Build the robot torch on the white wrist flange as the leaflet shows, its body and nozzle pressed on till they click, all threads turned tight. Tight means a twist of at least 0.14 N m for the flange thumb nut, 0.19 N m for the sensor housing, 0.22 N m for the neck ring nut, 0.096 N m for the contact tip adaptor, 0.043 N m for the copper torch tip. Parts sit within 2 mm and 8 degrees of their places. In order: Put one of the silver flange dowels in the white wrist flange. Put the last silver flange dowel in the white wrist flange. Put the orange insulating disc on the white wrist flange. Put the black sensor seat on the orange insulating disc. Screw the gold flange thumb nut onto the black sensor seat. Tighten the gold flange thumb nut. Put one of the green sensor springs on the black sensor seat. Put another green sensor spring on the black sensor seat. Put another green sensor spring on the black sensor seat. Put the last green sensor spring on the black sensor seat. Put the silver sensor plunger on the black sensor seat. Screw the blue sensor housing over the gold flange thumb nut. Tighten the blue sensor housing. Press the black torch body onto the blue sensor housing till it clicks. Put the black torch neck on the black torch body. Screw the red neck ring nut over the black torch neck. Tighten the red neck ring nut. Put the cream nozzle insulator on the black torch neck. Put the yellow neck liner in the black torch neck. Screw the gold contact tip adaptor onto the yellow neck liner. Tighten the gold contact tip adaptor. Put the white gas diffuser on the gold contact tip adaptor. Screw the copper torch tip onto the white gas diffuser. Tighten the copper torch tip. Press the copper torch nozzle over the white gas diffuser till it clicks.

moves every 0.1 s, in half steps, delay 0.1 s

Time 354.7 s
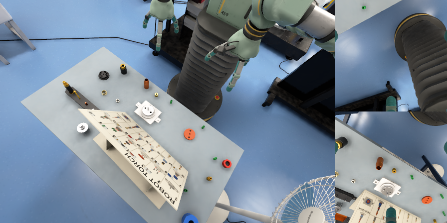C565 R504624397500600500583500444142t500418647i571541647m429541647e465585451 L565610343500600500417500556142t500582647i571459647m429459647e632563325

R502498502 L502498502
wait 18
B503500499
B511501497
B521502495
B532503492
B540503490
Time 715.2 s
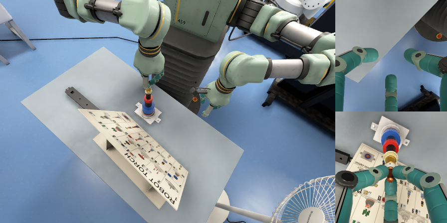C565 R495623332500600500579500438008t500487646i509506647m489506646e439580371 L555641319500600501446499584041t500528646i525486646m475486646e623565318

R499498504500350500500t500499500m498501500
R499498504500348500500i503502501e501476506
R501498504500346500500t500500501m499501501
R500498502500346500500t500499501i503501501
R500496502500346500500i502501500
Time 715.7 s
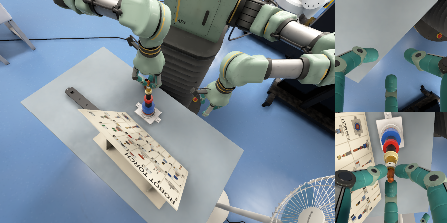C565 R495623333500600500595500532014t500485646i512507647m487507646e438574373 L555641319500600501446499584041t500528646i525486646m475486646e623565318

R498496502500346500500
R498498502500346500500
R498498502500346500500
R499498504500346500500
R501496504500346500500
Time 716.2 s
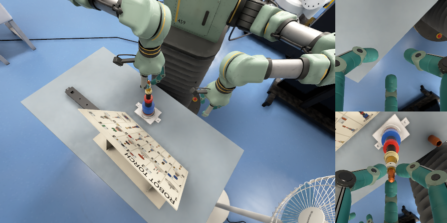C565 R495623332500600500532500595015t500484647i514508646m487508646e439568374 L555641319500600501446499584041t500528646i525486646m475486646e623565318

R501498504500346500500
R500498502500346500500
R501498504500346500500
R498498502500346500500
R499496504500346498500
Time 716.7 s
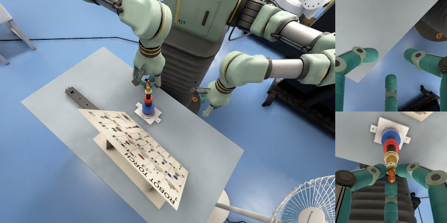C565 R495623332499600500429500570015t500484647i514508646m487508646e440564376 L555641319500600501446499584041t500528646i525486646m475486646e623565318

R498498502500346500500
R498498502500346500500
R498496502500346500500
R501498504500346500500
R501498504500346500500
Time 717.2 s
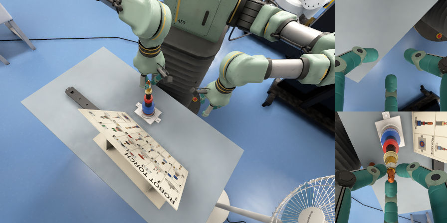C565 R495623332500600500403500476015t500484647i514508646m487508646e441560377 L555641319500600501446499584041t500528646i525486646m475486646e623565318

R501498504500346500500
R498498502500346500500
R498496502500346500500
R498496502500352500500t500505500i497498500m503498500
R500498502500384500500i496498500m504498500
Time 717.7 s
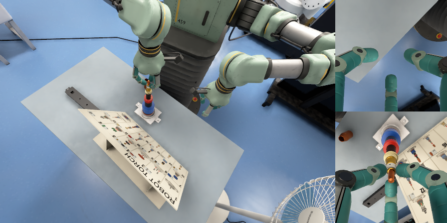C565 R495623332500600500469500405015t500484647i514508646m487508646e441558378 L555641319500600501446499584041t500528646i525486646m475486646e623565318

R501498504500424500500t500506500i496498500
Rt500505500i496498500m504498500
R498498502500484500500t500501500i496497500m501500500
R498498502i496497500
Rt500505497i496497497m506497497
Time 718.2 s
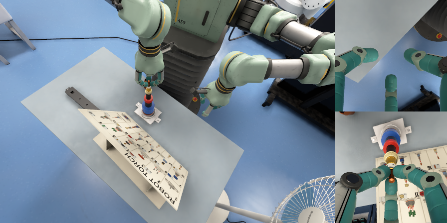C565 R495623333500600500512500401006t500490648i510506647m489506647e441557378 L555641319500600501446499584041t500528646i525486646m475486646e623565318

Rt500511494i490495493m512493493
Rt500513494i489494492m514492492
R500498502500502500500t500511495
R501496504500536500500i489494493m513492492e499512494
R501496504500584500500i488494493
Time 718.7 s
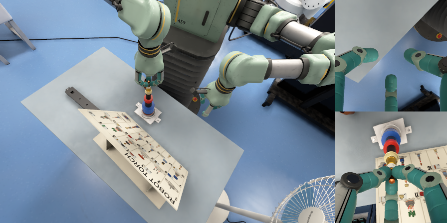C565 R495623332500600500511500401003t500492646i509505646m491506647e442557378 L555641319500600501446499584041t500528646i525486646m475486646e623565318

R498496502500628500500m512491492
R498498502500652500500
R498498502500662500500t500511494i485494491m513489491
R499498504498666500500t500513493i483493490m514488490
R501496504498668500500t500514492i482492489m515487489
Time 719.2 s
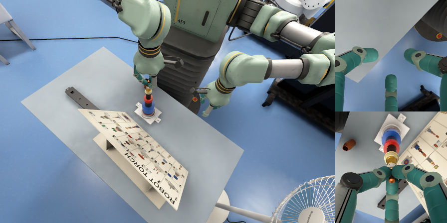C565 R495623332500600500442500419003t500492646i509504646m492507646e441559377 L555641319500600501446499584041t500528646i525486646m475486646e623565318

R499496504500668500500
R501496504500670500500i482493489
R499498504500670500500
R501498504500670500500
R499496504500668500500
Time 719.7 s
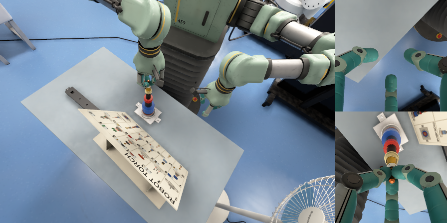C565 R495623333500600500401500516002t500492646i509504646m492506646e440562376 L555641319500600501446499584041t500528646i525486646m475486646e623565318

R501496504500668500500
R498498502500668500500m514486489e497526490
R500498502500668500500
R501498504500668500500
R501498504500668500500
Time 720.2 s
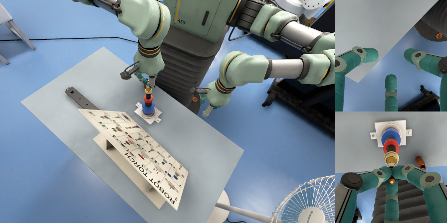C565 R495623333500600500471500596002t500492646i509504646m492506646e439566375 L555641319500600501446499584041t500528646i525486646m475486646e623565318

R501498504500670502500
R501498504500670502500
R500498502500670502500e500534488
R500498502500668500500
R500498502500668500500
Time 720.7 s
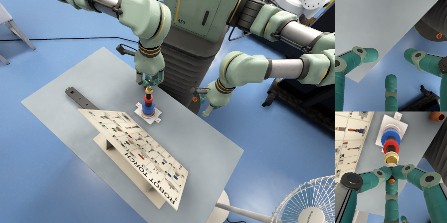C565 R495623333500600500573500568002t500492646i509504646m492506646e439570374 L555641319500600501446499584041t500528646i525486646m475486646e623565318

R500498502500668500500i482494489m514486489
R501498504500668500500
R501498504500668500500
R499498504500668500500
R498498502500634500500
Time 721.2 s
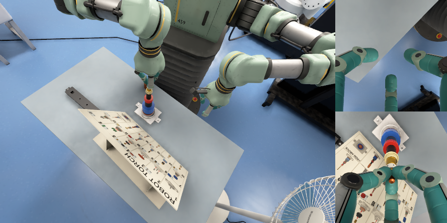C565 R495623333500600500589500455002t500492646i508505646m492506646e439577372 L555641319500600501446499584041t500528646i525486646m475486646e623565318

R498496502500586500500
hold
hold
hold
hold
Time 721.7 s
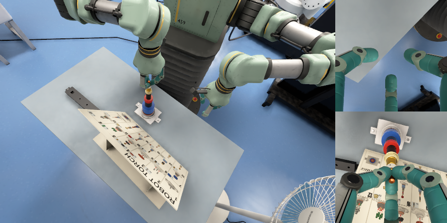C565 R495623333500600501558500418002t500492646i508505646m492506646e439581371 L555641319500600501446499584041t500528646i525486646m475486646e623565318

R501496504498496500500t500512493i484494490m514489490
R501496504498486500500t500505497i492497496m506494496
R501496504500450500500t500499500i501500500m499500500
R498496502500410500500t500498500i502501500m498501500
R498498502500378500500t500498500i502502500m498501500
R498498502500362500500t500497500i503502500m497502500
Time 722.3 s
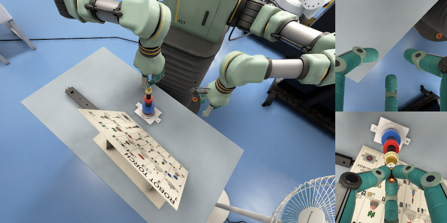C565 R495623333500600500573500431006t500490647i510505646m490506647e439579371 L555641319500600501446499584041t500528646i525486646m475486646e623565318

R499498504500356500500t500494500i504502500m497502500e499480506
R501498504500354500500i503501500
R501498504500354500500t500497500m499500500
R500498502500354500500
R498498502500354500500
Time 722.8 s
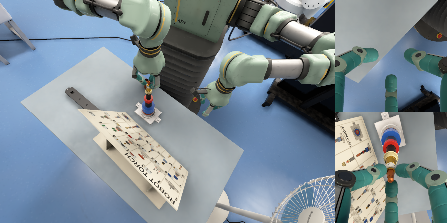C565 R495623333500600500599500517016t500484647i514507646m486508647e438574373 L555641319500600501446499584041t500528646i525486646m475486646e623565318

R498496502500354500500
R498496502500352500500
R500496502500352500500
R501498504500352500500
R501498504500354500500
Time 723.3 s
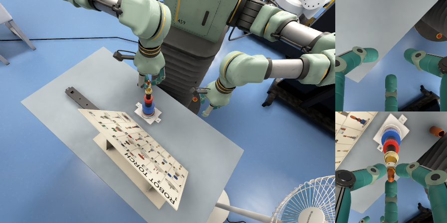C565 R495623333500600500541500591016t500484647i514507646m486508647e439569374 L555641319500600501446499584041t500528646i525486646m475486646e623565318

R499498504500354500500
R499498504500354500500
R498498502500354500500
R500498502500352500500
R500498502500352500500
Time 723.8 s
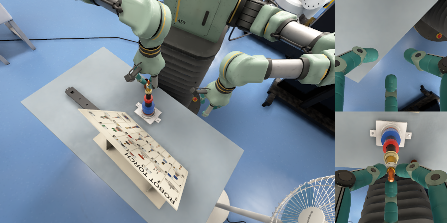C565 R495623333500600500449500586016t500484647i514507646m486508647e440564376 L555641319500600501446499584041t500528646i525486646m475486646e623565318

R500496502500352500500
R499498504500354500500
R499496504500354500500
R499498504500354500500
R498498502500354500500
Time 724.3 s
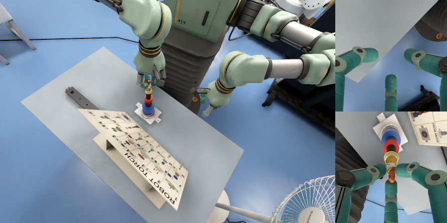C565 R495623333500600500400500506016t500484647i514507646m486508647e440561377 L555641319500600501446499584041t500528646i525486646m475486646e623565318

R500498502502354500500
R500498502500360500500t500505500i497499500m504498500
R500498502500390500500i496498500
R499498504500428500500t500506500m505497500
R499498504500462500500t500506500i496498500m505497500
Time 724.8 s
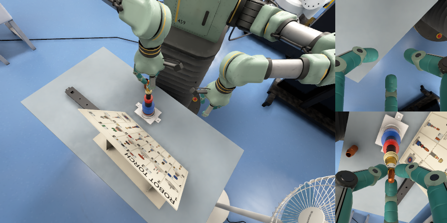C565 R495623333500600500435500424011t500487647i512507646m488507647e441558377 L555641319500600501446499584041t500528646i525486646m475486646e623565318

Rt500505500i496498500m505497500
Rt500500499i496498500m500500499
Rt500507496i493496495m509495494
Rt500513492i485491489m517490488
Ri486492490
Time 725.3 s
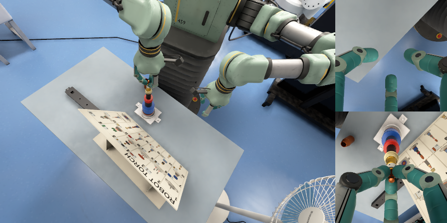C565 R495623333500600500449500414005t500490647i509505647m490505647e441558378 L555641319500600501446499584041t500528646i525486646m475486646e623565318

hold
R500496502500530500500
R500496502500572500500m515491490
R500496502500610500500e497518492
R500496502500632500500
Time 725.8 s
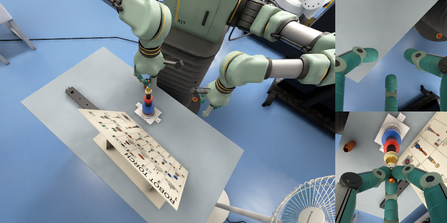C565 R495623333500600500439500421002t500492646i508505646m492505646e441558377 L555641319500600501446499584041t500528646i525486646m475486646e623565318

R498496502498642500500t500513493i485491490m517490489
R498496502498644500500t500515491i483490488m519488487
R499496504498646500500t500517490i481489486m521487485
R501496504500646500500
R501496504500646500500
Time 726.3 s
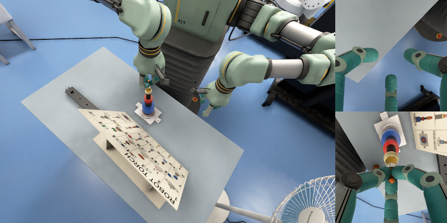C565 R495624332500600500400500508002t500492646i508505646m492505646e440561376 L555641319500600501446499584041t500528646i525486646m475486646e623565318

R500496502500646500500
R500496502498644500500
R498496502498646500500
R499496504498646500500
R501496504500644500500
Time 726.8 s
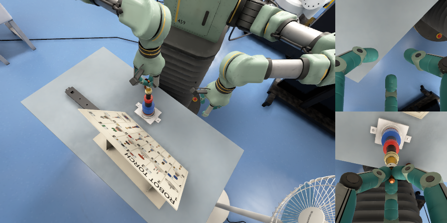C565 R495624332500600500450500587002t500492646i508505646m492505646e440564376 L555641319500600501446499584041t500528646i525486646m475486646e623565318

R501496504500622500500
R500496502500590500500
R500496502500562500500t500513493i484492490m516489489
R500496502500546500500t500512494i485494491m513489491
R500496502500540500500
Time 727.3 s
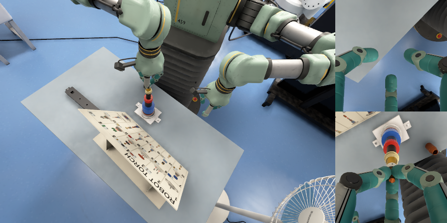C565 R495624332500600500516500599002t500492646i510504646m493506646e439567375 L555641319500600501446499584041t500528646i525486646m475486646e623565318

R500496502500538500500
R499496504500532500500t500513492i482494489m514487489
R499496504500524500500t500515491i480493487m516486487
R500498502500496500500t500516490i478492486m517485486
R500498502t500516491
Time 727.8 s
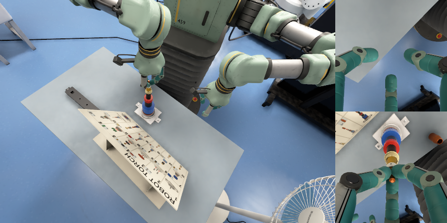C565 R495624332500600500536500593003t500492646i510503646m493506646e439568375 L555641319500600501446499584041t500528646i525486646m475486646e623565318

Ri478493486
Rm517484487
hold
Ri477492485m518483485
hold
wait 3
